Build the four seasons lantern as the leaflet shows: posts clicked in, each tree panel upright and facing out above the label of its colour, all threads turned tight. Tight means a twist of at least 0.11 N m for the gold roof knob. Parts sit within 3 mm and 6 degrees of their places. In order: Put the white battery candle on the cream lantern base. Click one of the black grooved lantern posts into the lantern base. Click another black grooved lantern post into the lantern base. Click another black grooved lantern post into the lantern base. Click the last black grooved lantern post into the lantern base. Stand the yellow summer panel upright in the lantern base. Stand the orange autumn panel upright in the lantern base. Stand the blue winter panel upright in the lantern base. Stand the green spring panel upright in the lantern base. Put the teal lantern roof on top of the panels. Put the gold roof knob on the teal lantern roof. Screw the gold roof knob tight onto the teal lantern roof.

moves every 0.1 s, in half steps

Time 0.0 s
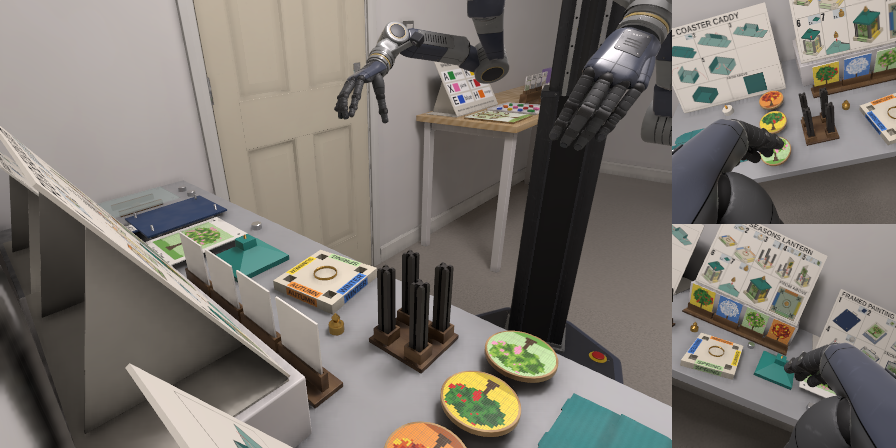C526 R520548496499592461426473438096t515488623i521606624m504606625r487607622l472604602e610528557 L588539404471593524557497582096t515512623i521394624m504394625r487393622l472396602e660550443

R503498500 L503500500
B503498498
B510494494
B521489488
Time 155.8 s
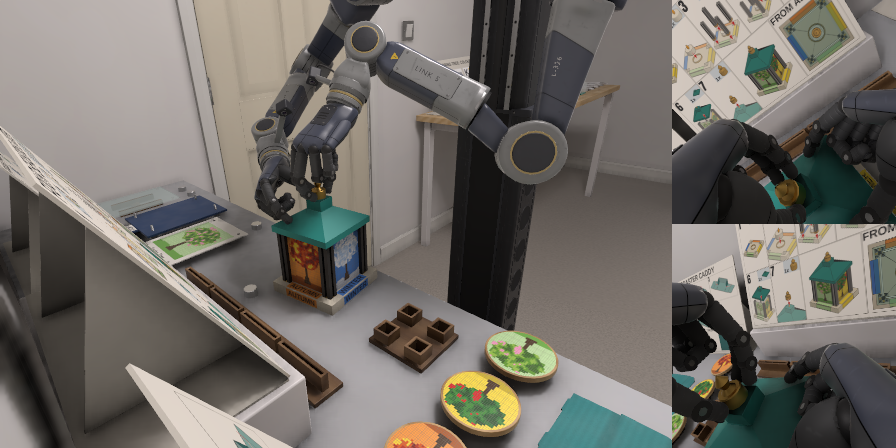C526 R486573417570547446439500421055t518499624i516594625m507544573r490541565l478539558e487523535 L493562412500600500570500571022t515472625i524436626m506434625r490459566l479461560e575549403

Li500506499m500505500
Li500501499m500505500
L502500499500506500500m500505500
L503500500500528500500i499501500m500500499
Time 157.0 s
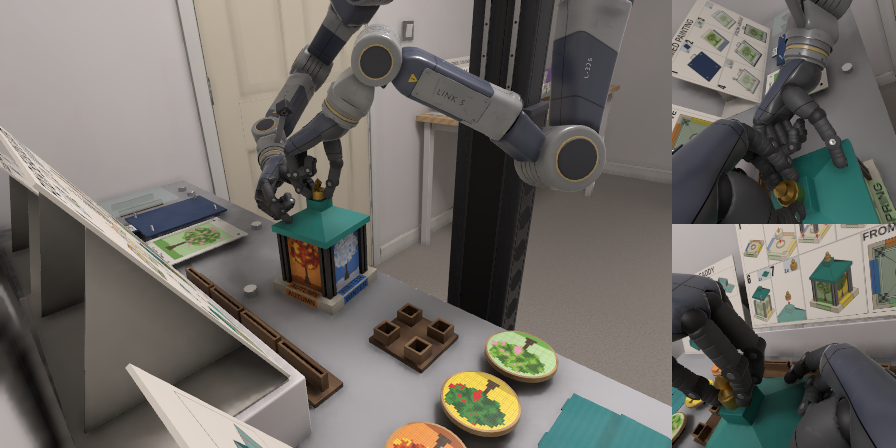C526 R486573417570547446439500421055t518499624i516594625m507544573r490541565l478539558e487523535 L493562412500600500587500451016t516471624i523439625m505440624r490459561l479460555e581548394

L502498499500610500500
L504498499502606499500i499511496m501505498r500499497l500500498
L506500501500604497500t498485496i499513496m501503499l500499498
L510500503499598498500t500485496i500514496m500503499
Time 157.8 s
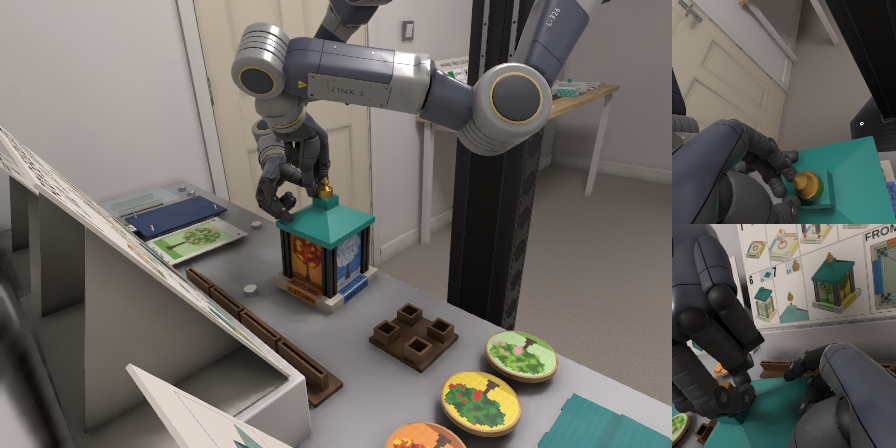C526 R487572417571546446439500420057t522497624i518596625m507544573r490541565l478539558e487523535 L492561413498600502468501405007t515465623i522438626m506446622r490458556l478458551e554528381

hold
hold
hold
L514504492t501493497i500508497m500498500r500500501
L514500492t500501500i501501499m500492502r500501504l501502502
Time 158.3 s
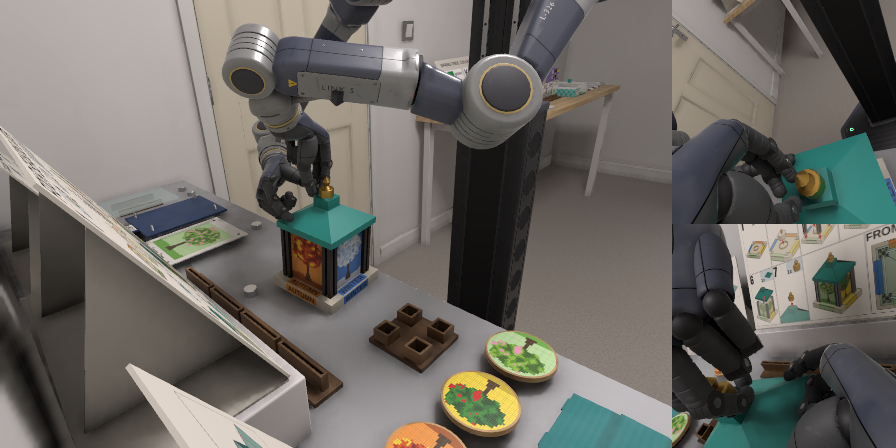C526 R487572417571546446440500420058t523497624i518596625m507544573r490541565l478539558e487523535 L492561413499600502462501408008t516465623i522438625m506446622r490457556l478458551e552526381

Lt500509501i501493500m501485503r500502508l501503505
L513500493496498498500t500512502i502491500m501485503r500501506l501502508
L511500495496474498500t500512501i502490500l500501506
L510500497498448497500t500506501i502492500r500500502
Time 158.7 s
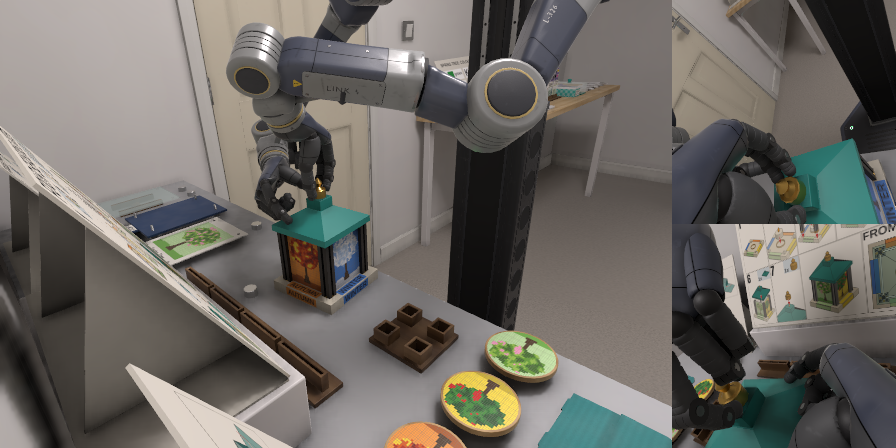C526 R486573417570547446439500421056t519498624i516594625m507544573r490541565l478539558e487523535 L493561412499600500470500405030t515475624i523430625m507430625r490459563l479461558e555528380

L504498499499430498500i500498500r500500502
L501500502500418500500
L501502502500408500500r500500502
L503500500500402500500i500501500r500501501
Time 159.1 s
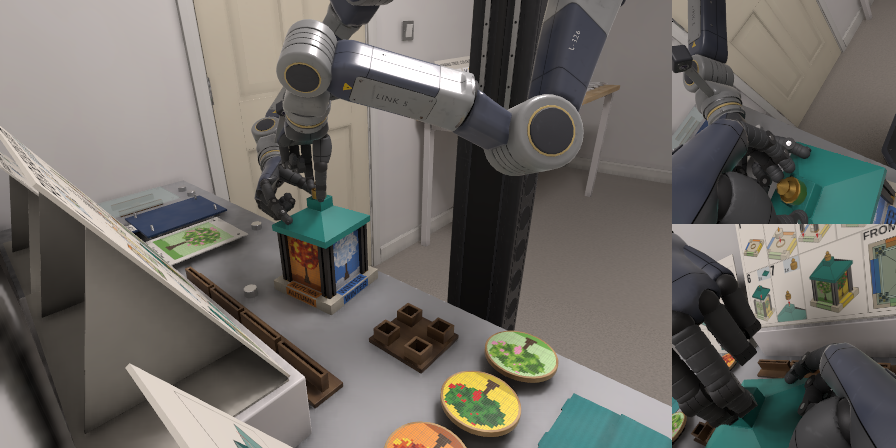C526 R486573417570547446439500421056t519498624i516594625m507544573r490541565l478539558e487523535 L493562412500600500530500405034t515478624i524428625m507429626r490459565l479461559e568539384

L503500500500398500500r500501501
L503500500500394500500
L502500499500390500500
L501500502499392498500
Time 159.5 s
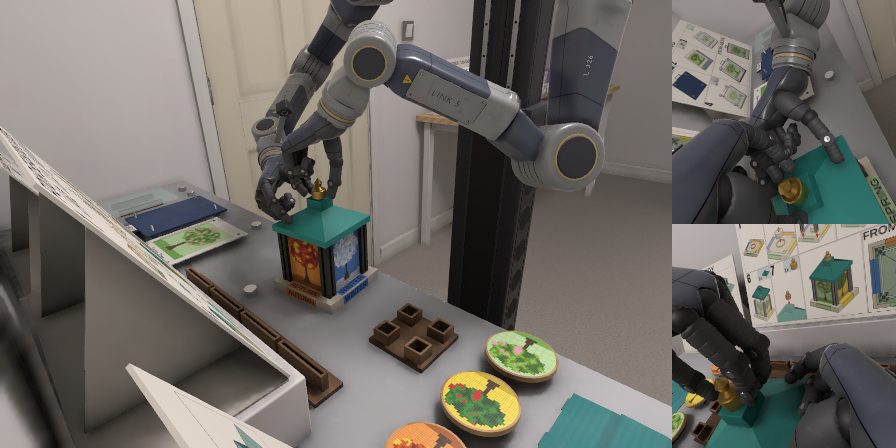C526 R486573417570547446439500421056t519498624i516594625m507544573r490541565l478539558e487523535 L493562412500600501590500456034t515478625i524429625m507429626r490460566l479461559e582549395

L501500502497396500500
L501500502498398501500
L503502500500406500500
L503500500499414498500
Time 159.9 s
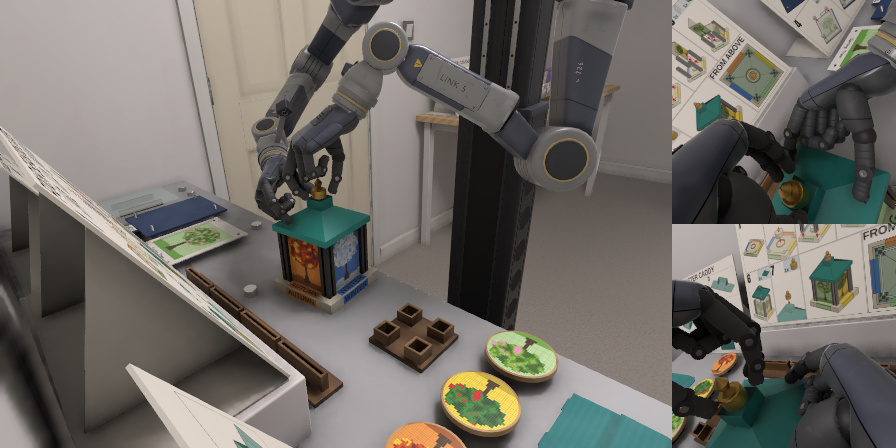C526 R486573417570547446439500421056t519498624i516595625m507544573r490541565l478539558e487523535 L493562412500600501595500531034t515478625i524429625m507429626r490460566l479461559e583551402

L501500502497422500500
L501500502497436500500e454486498
L501500502499462498500
hold
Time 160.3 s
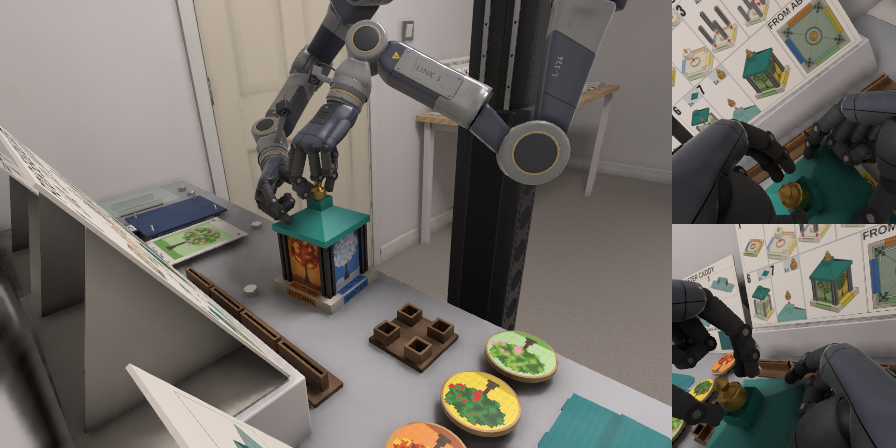C526 R486573417570547446439500421056t519498624i516595625m507544573r490541565l478539558e487523535 L493562412500600500571500571034t515478625i524429625m507429626r490460566l479461559e575548402

hold
hold
L503502500t500495500i500503501m500505500
L504502502i500504501m500506500
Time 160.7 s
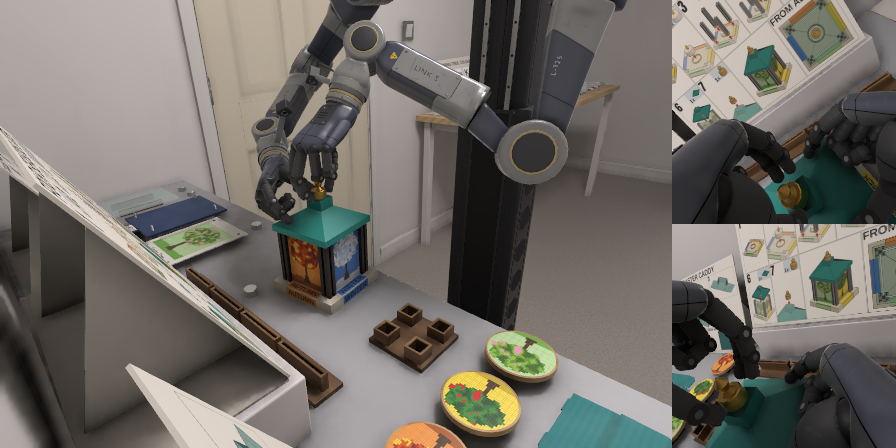C526 R486573417570547446439500421056t519498624i516595625m507544573r490541565l478539558e487523535 L493562412500600500571500571030t515476625i524430626m507431626r490460566l479461559e575548402

Lt500495500i500505500m500506500
Lt499500500i500507500m500506500
Lt500501500i500507500m500506500
Li500506500m500506500
